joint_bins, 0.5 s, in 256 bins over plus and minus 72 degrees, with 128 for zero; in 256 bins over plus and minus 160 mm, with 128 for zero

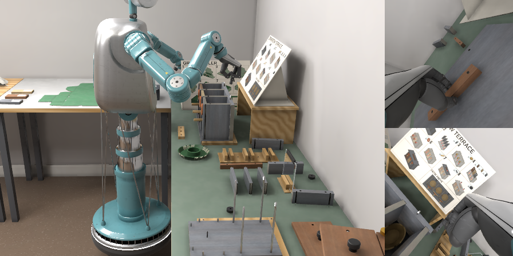R joints 44 52 -17 124 52 -101 37, 460 -310 302, 0 0 -100, 100 0 0, 0, tips 21 44 80, 17 47 124, 6 43 74. L joints 55 65 -86 38 144 -30 -73, 465 648 30, 3 14 -99, -99 17 0, 16, tips 16 -33 124, 21 -64 126, 4 -64 126. Torso joints 379. Base. Camera -81 -2086 788, 19 91 -36, 98 -19 2

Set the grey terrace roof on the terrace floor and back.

127 129 129 128 128 128 128 0 128 128 128 128 128 128 128 128 128 133 135 124 140 121 131 137 0 131 107 114 128 143 120 129 136 124 128 128 128 128
